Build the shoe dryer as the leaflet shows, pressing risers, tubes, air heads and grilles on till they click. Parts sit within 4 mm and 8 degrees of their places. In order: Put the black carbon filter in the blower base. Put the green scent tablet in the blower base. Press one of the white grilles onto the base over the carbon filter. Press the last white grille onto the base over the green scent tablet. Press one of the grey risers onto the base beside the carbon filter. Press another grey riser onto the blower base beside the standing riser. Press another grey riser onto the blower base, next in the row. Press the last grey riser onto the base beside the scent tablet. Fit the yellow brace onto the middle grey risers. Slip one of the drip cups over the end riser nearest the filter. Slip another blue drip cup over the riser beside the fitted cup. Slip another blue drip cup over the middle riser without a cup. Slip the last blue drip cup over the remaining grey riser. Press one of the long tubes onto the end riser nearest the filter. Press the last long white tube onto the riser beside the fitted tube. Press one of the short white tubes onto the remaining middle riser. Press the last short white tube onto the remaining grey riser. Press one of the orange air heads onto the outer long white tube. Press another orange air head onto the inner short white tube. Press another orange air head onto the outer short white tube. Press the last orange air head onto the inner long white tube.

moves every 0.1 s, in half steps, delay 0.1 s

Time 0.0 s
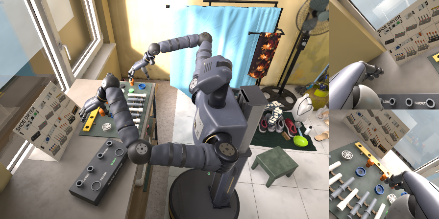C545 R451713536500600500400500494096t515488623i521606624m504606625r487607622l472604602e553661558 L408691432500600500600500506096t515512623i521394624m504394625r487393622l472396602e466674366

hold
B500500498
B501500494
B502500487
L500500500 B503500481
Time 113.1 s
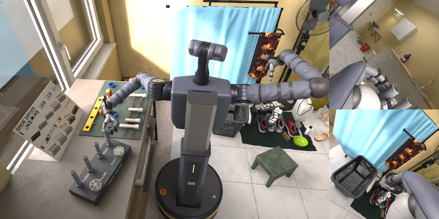C545 R662714542500600500513500599096t515488623i521606624m504606625r487607622l472604602e665661438 L409735444469500405405500531016t516468624i524437625m507437625r490457556l478458551e455724551

L500510500t507456475i496524489m498523487
L500512500t506455474i495524489m497523487r500499500
L500512500
L501510498i489521491m498521489
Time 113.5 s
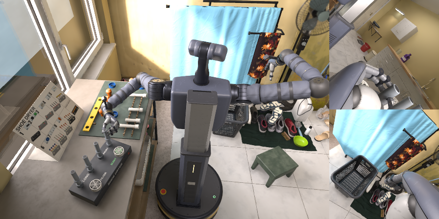C545 R662714542500600500513500599096t515488623i521606624m504606625r487607622l472604602e665661438 L409737444469500405405500531015t518469624i531440624m507439624r490457556l478458551e455725551

L501510498
L500514500t505451471m500519490r500500499
L496520502t505454473i496524489m500521489
L494522501
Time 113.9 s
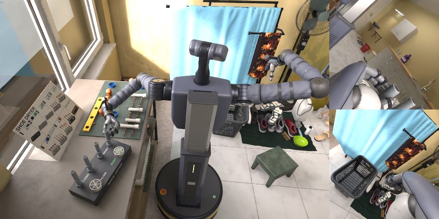C545 R662714542500600500513500599096t515488623i521606624m504606625r487607622l472604602e665661438 L410738444470499405405500530015t520468624i522438625m509439625r490457556l478458551e455726550

L494522501
L494524501
L494528501
L494530501e496500500
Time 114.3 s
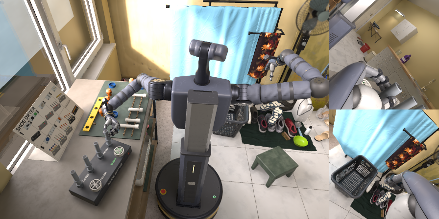C545 R662714542500600500513500599096t515488623i521606624m504606625r487607622l472604602e665661438 L410739444470498405405500530015t523468624i526439625m511439625r490457556l478458551e455727549

L494534501i494523490
L494502501503500499500
hold
hold
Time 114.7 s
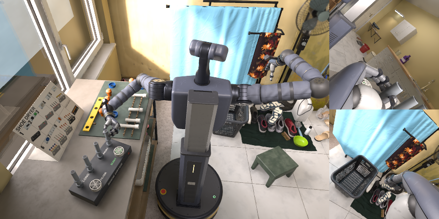C545 R662714542500600500513500599096t515488623i521606624m504606625r487607622l472604602e665661438 L410740444470498405405501530015t524469624i526439625m511439625r490457556l478458551e454727550

hold
L498504499
hold
L497504501503500499500t499470487i496514494m495514493
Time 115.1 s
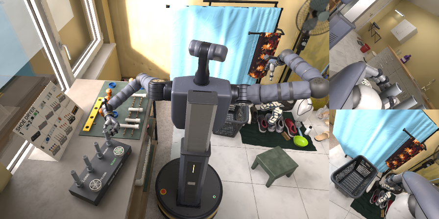C545 R662714542500600500513500599096t515488623i521606624m504606625r487607622l472604602e665661438 L410740444470498405405501530015t523469624i526439625m511439625r490457556l478458551e454726550

L497502501t500495498i499503499m499503499
L497502501502502501500t500501500i500499500m501499500
L497502501502502501500t500502500i501498500m502498500
Lt500503500i500497500m501497500
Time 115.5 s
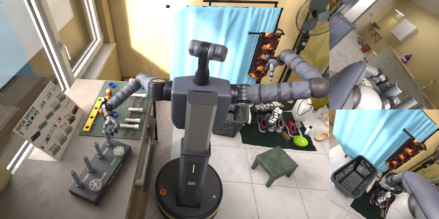C545 R662714542500600500513500599096t515488623i521606624m504606625r487607622l472604602e665661438 L410740444470500405405500530018t524470624i526437625m511437625r490457556l478458551e454726550

L498500499t498506500i500495500m500495500r500501501l500501501
L502498508t495507500i499492500m498492500r500501502
L511492531t494504500i498494500m497494500r500502506l501502505
L511488554499502497500t494505500i498495500m497495500r500501504l501501504
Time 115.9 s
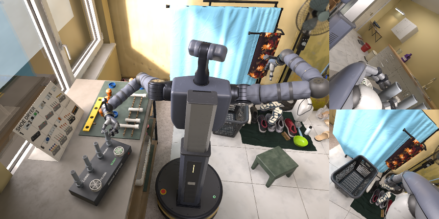C545 R662714542500600500513500599096t515488623i521606624m504606625r487607622l472604602e665661438 L409740445470500405405500530029t522476624i526432625m511432625r490458557l478459551e455725551

L498486572499510487500t496511500i499490500m497490500r500501507l501501506
L480490573497520479500i499491500r500501505
L467496560497524475500l500501504
L461502547496524472500l500500502
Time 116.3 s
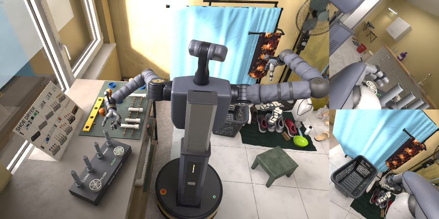C545 R662714542500600500513500599096t515488623i521606624m504606625r487607622l472604602e665661438 L409737459462502407408508538049t516485624i524421625m507421625r490459564l479461558e465721555

L460502538495524471500r500500501
L459504536496526472500
L458504533496526472500
L458504533496526472500
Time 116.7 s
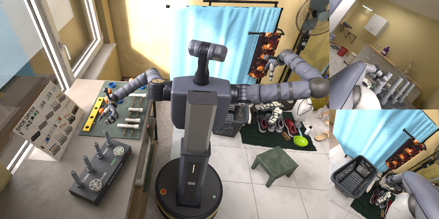C545 R662714542500600500513500599096t515488623i521606624m504606625r487607622l472604602e665661438 L399738468447510416420528553054t515488624i524419625m507419625r490460566l478461560e471720557

L459504531496524472500
L459504531496524472500
L458504530496526472500
L458504530496526472500
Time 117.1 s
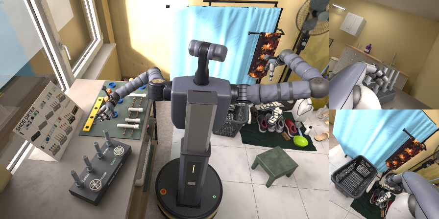C545 R662714542500600500513500599096t515488623i521606624m504606625r487607622l472604602e665661438 L390739475436520426439545565054t515488624i524419625m507419625r490460566l478461560e474719557

L460504529496526472500
L462504531496526472500
L462504531496526472500
L464504532494526472500
